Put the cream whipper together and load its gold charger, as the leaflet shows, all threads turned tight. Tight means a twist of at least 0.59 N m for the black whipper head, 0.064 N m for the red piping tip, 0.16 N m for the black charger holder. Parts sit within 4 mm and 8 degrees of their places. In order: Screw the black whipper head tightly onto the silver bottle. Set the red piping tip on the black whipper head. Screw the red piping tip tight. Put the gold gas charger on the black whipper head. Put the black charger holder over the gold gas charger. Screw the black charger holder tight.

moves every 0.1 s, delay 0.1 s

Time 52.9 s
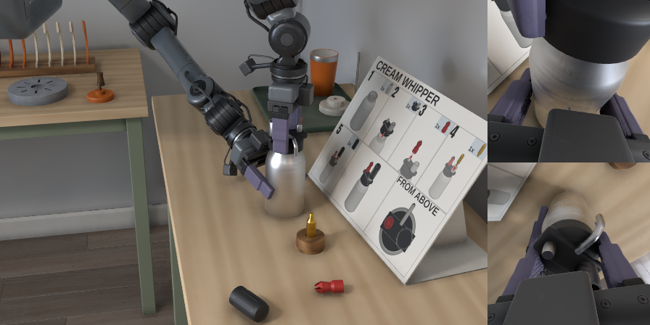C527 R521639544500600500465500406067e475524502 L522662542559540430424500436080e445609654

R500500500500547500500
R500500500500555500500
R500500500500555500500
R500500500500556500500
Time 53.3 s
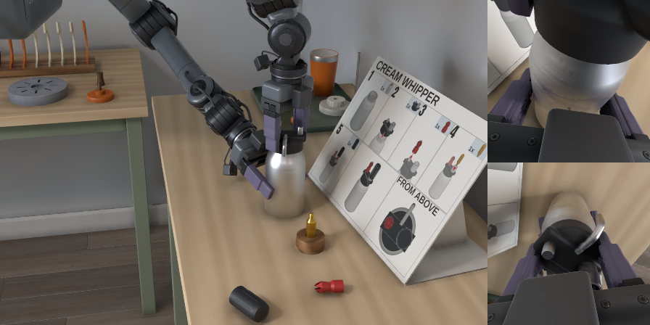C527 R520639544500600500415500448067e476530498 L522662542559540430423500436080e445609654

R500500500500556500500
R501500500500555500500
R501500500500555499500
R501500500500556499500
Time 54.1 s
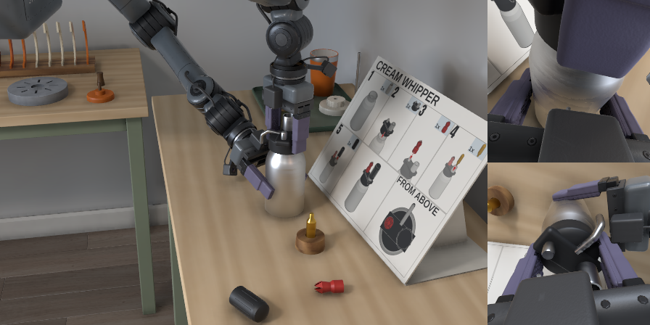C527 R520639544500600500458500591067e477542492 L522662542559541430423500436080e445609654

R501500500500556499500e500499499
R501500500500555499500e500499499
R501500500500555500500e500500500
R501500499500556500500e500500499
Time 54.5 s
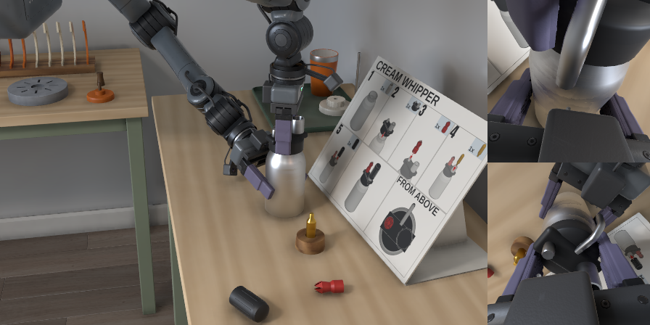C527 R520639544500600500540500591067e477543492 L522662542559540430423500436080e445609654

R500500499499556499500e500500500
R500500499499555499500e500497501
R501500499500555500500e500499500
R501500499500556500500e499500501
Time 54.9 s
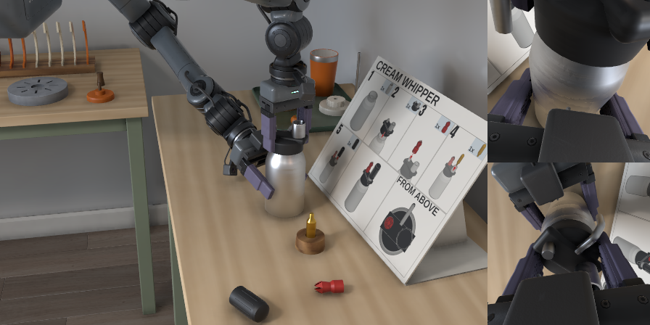C527 R520639544500600500595500530067e477543492 L522662542559540430423500436080e445609654

R500500500500556500500e500499500
R500500500500555500500e500502499
R500500500500555500500e500500500
R500500499500556500500e500501500 Le499499499
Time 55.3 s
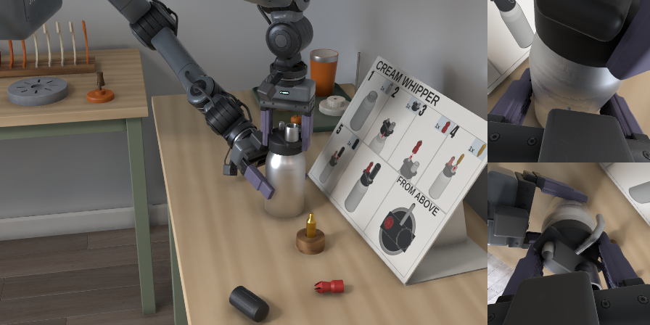C527 R521639544500600500586500449067e477543492 L522662542559540430423500436080e445609654

R500500499500556500500e500500499
R500500500500556500500
R500500500500553500500
R500500500500543500500e500509498
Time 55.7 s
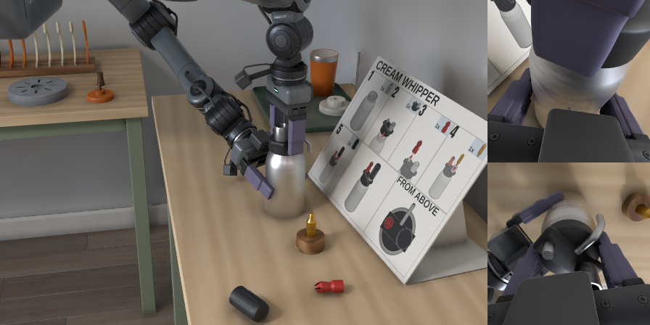C527 R521639544500600500519500402067e477546491 L522662542559540430423500436080e445610654

R500500500500533500500
R500500500500528500500 L500500501
R500500500500526500500
R500500500500516500500 L501500500500499500490
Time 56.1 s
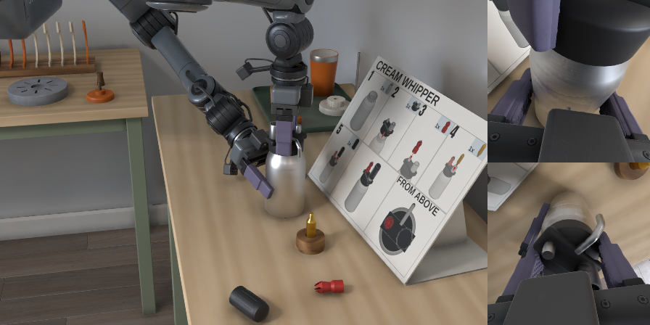C527 R521640544500600500471500404067e477549490 L522662543558540429423500437079e445609654

R500500500500508500500 L502500500500498500490
L502500500500497500490
hold
hold
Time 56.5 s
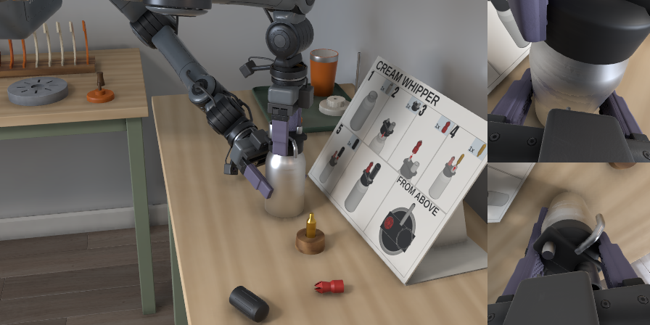C527 R521640544500600500464500407067e477549490 L522662543557540428421500438079e445609654

hold
R500500500500503500527
hold
hold
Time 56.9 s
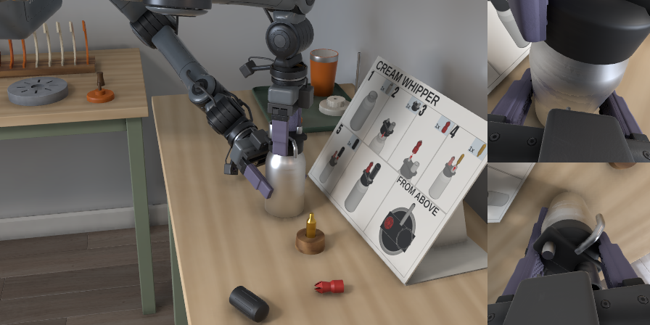C527 R521640544500600500464500407067e477549490 L522662543557540428422500438078e445609654

hold
hold
hold
hold
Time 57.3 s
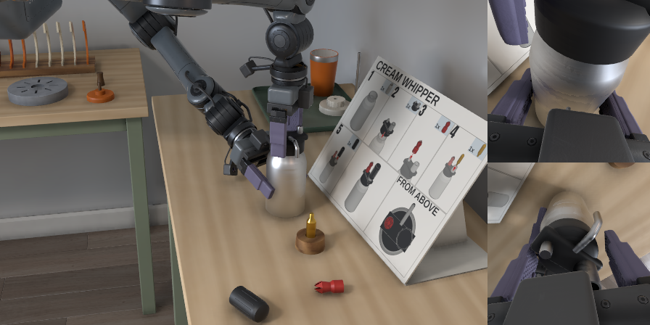C527 R521640544500600500462500407094e477549490 L522662543559540430424500436078e445610654

hold
hold
hold
R500491500500495500500e501490500
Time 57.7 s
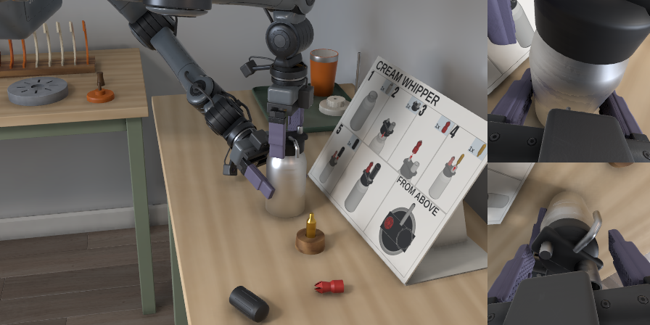C527 R521640544500600500462500408094e477549490 L522662543559540430424500436078e445610654

R500480500500490500500e501478498
R501468498500484499500e499468494
R501462492500480497460e495458489
R503469476500484493460e491465474
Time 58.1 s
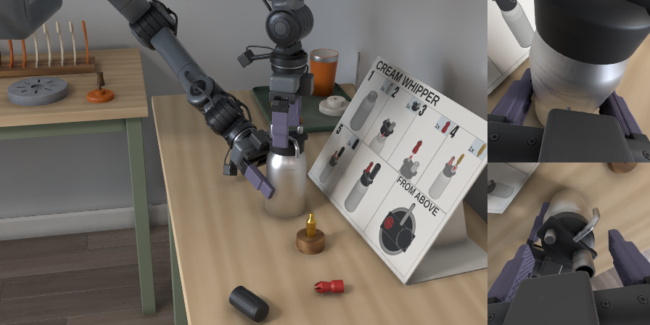C527 R521629544501600500479501402094e476535488 L522662543559540430423500436078e444609653

R503484459500490490460e485481454
R503500448500493487460
R504514444500495486465
R504523444501497485500
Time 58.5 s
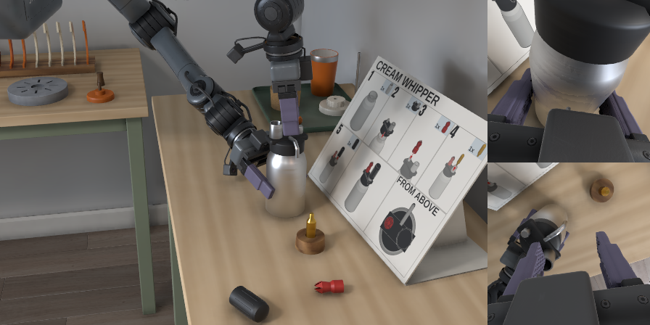C527 R522624525518598501495502400051e468532465 L522662543559540430423500436078e444609654

R504526446501497485500e470515448
R503530447500497485500e468515454
R504532449500497485500
R504535451499497485500
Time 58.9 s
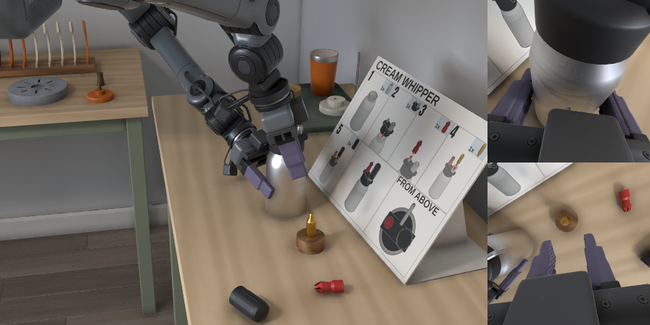C527 R524637501540592503501503400038e454540444 L522662543559540430423500436078e444610654

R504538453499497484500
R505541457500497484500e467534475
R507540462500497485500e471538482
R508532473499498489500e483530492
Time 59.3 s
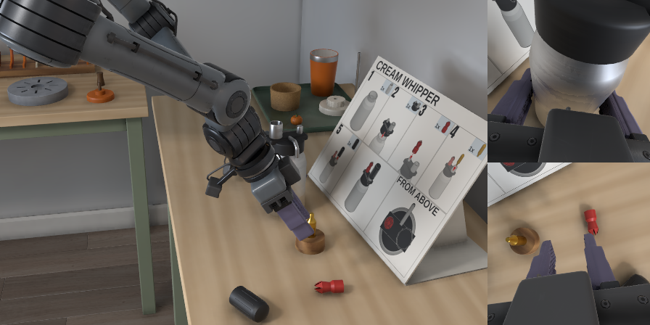C527 R526654481559580504505501400038e440554433 L522662543559540430424500436078e444609654

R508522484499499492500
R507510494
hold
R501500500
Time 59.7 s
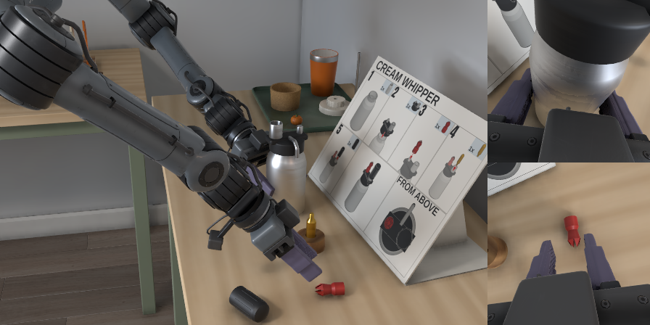C527 R528662475567574504507500400038e439559433 L522662543559540430423500436078e444609654

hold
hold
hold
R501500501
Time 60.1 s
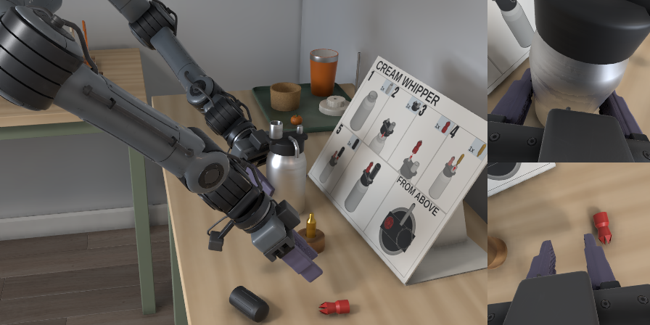C527 R528662475567574505507500400038e439559433 L522662543559540430423500436078e444609654

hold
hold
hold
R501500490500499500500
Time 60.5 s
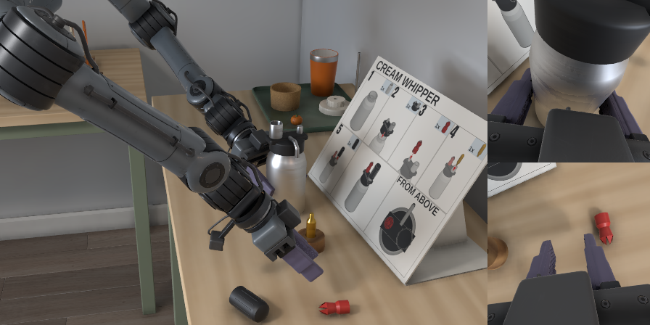C527 R529662475567574505507500400038e439559433 L522662543559540430423500436078e444609654

R503502480500498500500
R508507471500497500500
R514513471500497500500
R517518481500498500500
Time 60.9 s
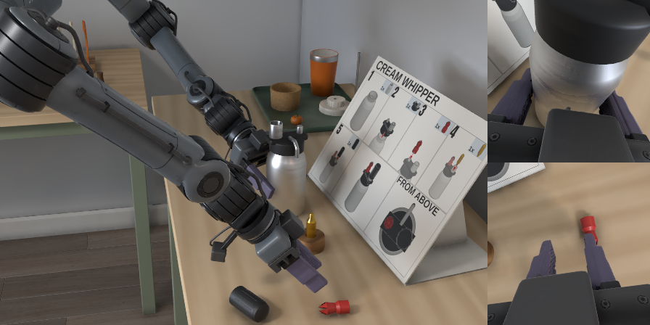C527 R531664466567574507510500401038e438560433 L522662543559540430423500436078e444609654

R518519493e517511514
R514515499e515508513
R509508500
R503504500500500500500
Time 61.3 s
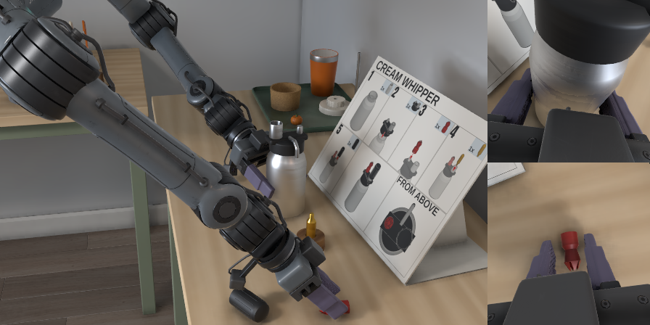C527 R538671463566574508512500401038e443564438 L522662543559540430423500436078e444609654

hold
hold
R500500499500500500478
hold
R500500500
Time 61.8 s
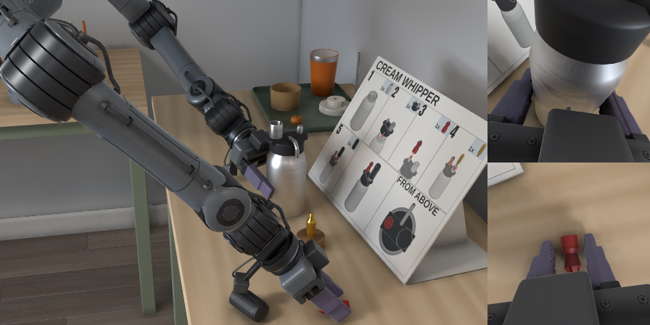C527 R538672463566574508512500401038e444565438 L522662543559540430423500436078e444609654

hold
hold
hold
hold
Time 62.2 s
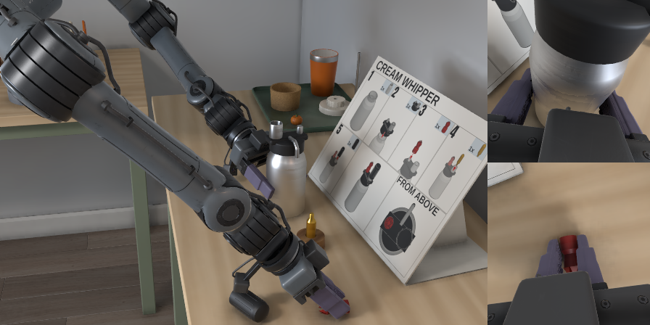C527 R538672463566574508512500401021e444565438 L522662543559540430423500436078e444609654

hold
R500500500500500500494
hold
hold
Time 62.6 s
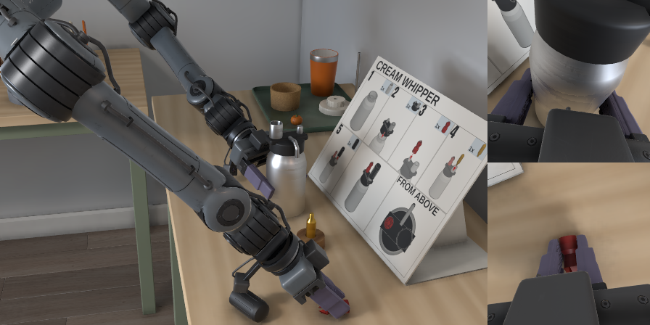C527 R538672463566574508512500401021e444565438 L522662543559540430423500436078e444609654

R500491502497496499500
R499479506492491498500
R498466515482480497500e493482490
R497457527472469496500e491479489
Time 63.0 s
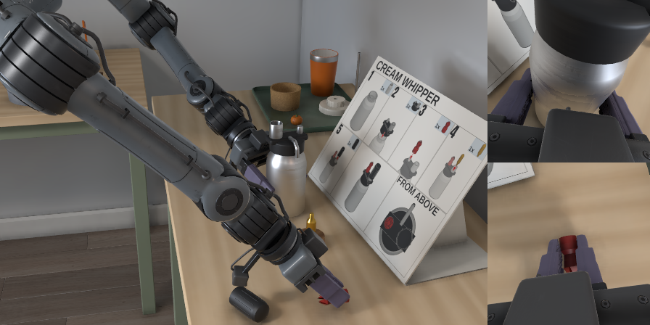C527 R538663466567574508528486405021e441560435 L522662543559540430423500436078e445609654

R496455537466463494500e495480493
R495458543464460493500
R494462548463459493500e507482503
R494465550462459493500
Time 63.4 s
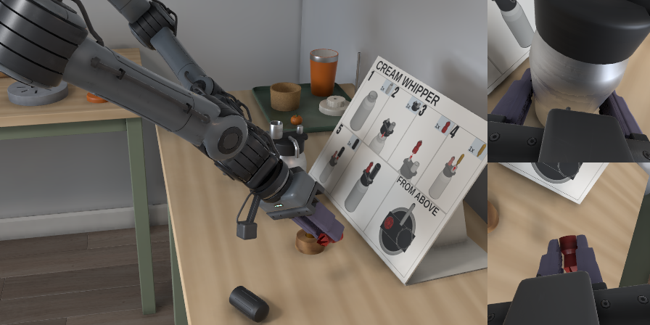C527 R535645485569572510568441456021e441551434 L522662543559540430423500436078e445610654

R493468552462460493500e517484512
R493470553461460493500e521486516
R493474555461460492500e528481524
R493476557461460492500
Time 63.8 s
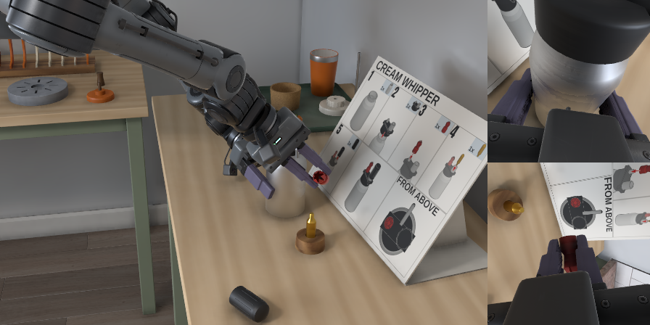C527 R532631508571570511561431539021e451543441 L522662543559540430423500436078e445609654

R493479557461461492500
R492483557461462492500
R492489557461462492500
R493494554463465492500e528488553
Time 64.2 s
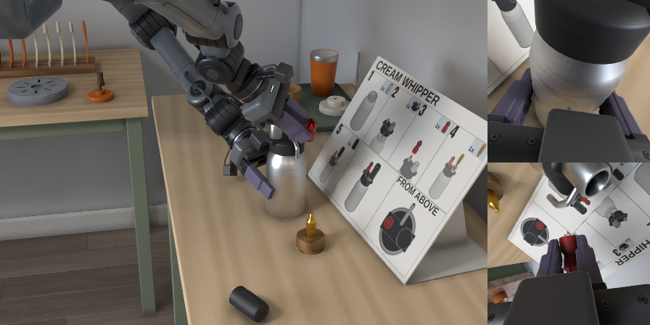C527 R529624534573568512512469594021e466533461 L522662543559540430423500436078e445609654

R495500541472473494500
R496505526482483496500
R498504512491492498500
hold
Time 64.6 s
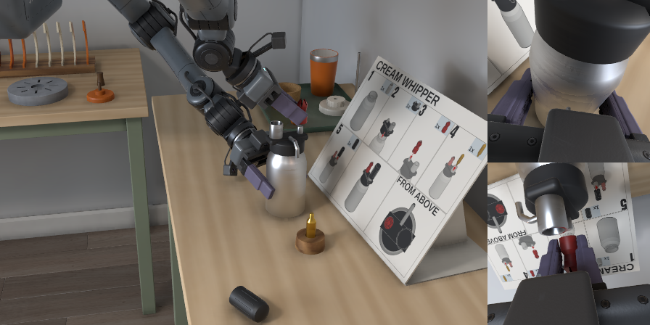C527 R527625547574566513483500599021e472531476 L522662543559540430423500436078e445609654

hold
hold
R500502499
R499505499
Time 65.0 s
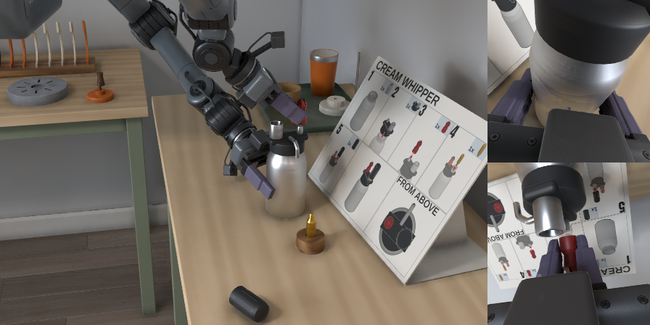C527 R527625546574567513483500599021e472531476 L522662543559540430423500436078e445609654

R499508499501499500500
R500509499
R500507499
R500505500
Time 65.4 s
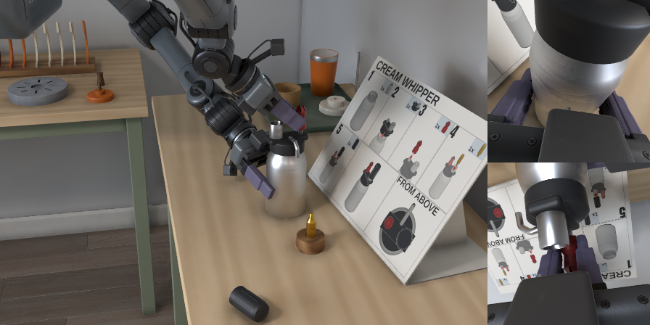C527 R527628546573566514482499598021e472533475 L522662543559540430423500436078e445609654

hold
hold
hold
R500500500500500500510
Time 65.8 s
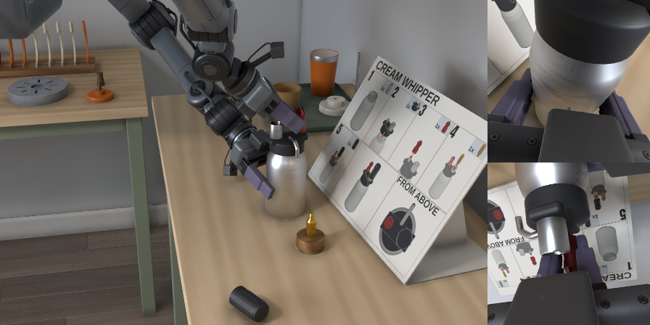C527 R527629546573566514482499598021e472534475 L522662543559540430423500436078e444609654

R500500500500501500509
hold
hold
hold
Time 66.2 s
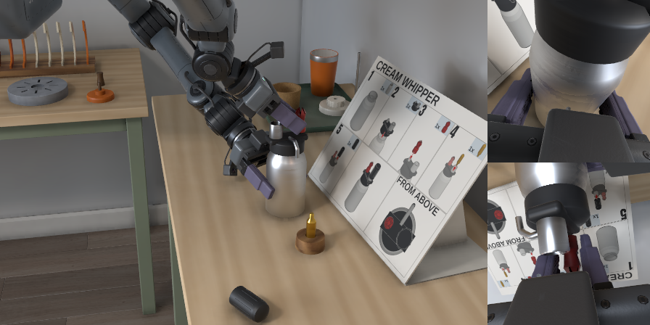C527 R527629546574566513483499599030e472534475 L522662543559540430423500436078e445609654

hold
R501501500499499505500
R501501501497499514500
R501501500495500522500
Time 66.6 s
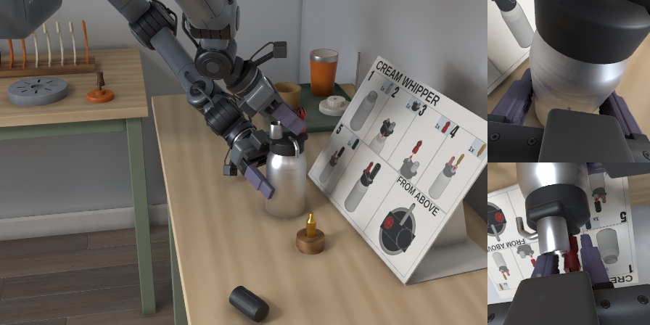C527 R527630546567574513482499598030e472533476 L522662543559540430423500436078e445609654

R501501500494499528500
R501500500493493530500
R500499501492484529500e504490523
R499500501491474525500
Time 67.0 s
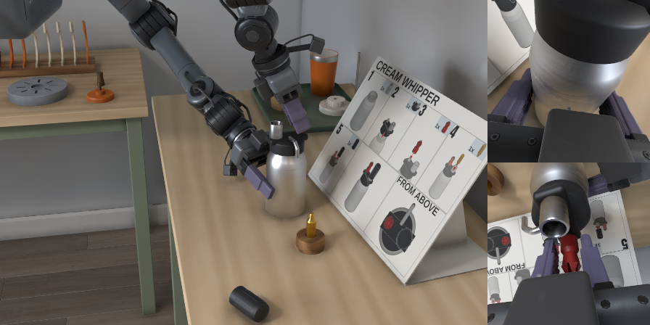C527 R527630546529595508470501595030e474529484 L522662543559540430423500436078e444609654

R499500501490466520500
R498500500491460515500
R499499500492455510500
R500500499494452505500e501498524
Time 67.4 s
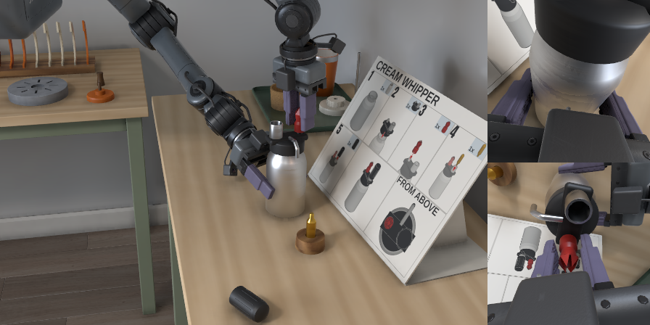C527 R527630546502600502422500562030e475526499 L522662543559540430423500436078e445610654

R500500500497450502500e501503510
R499501500499449501500e500502501
R500500501500449500500e500501500
R500500500500449500500
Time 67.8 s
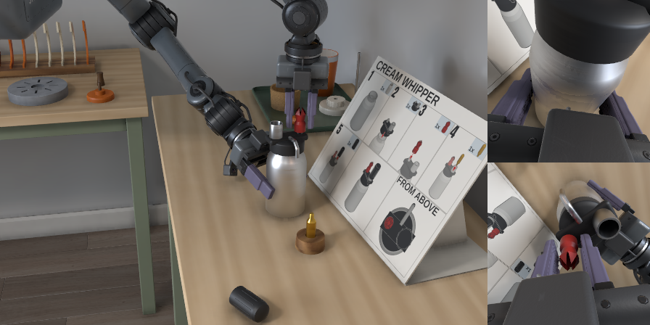C527 R527630547500600500400500490030e476527502 L522662543559540430423500436078e445610654

R500500500500448500500
R500500500500448500500
R500500499500449500500
R500500500501453500500
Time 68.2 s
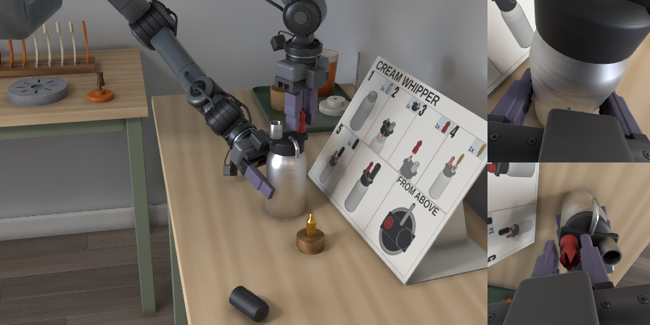C527 R527630546500600500437500423030e474522506 L522662543559540430423500436078e445610654

R500500500501459500500
R500500500500471500486e495486513
hold
R500499500500498500500
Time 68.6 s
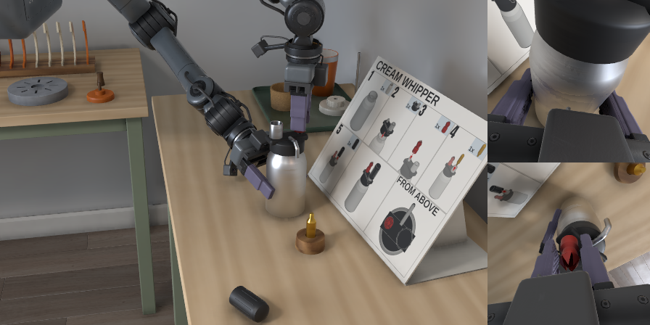C527 R527630546500600500475500403030e473517510 L522662543559540430423500436078e444609654

R500500500
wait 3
R500500500500500500494
hold
hold
R500500501500525500500
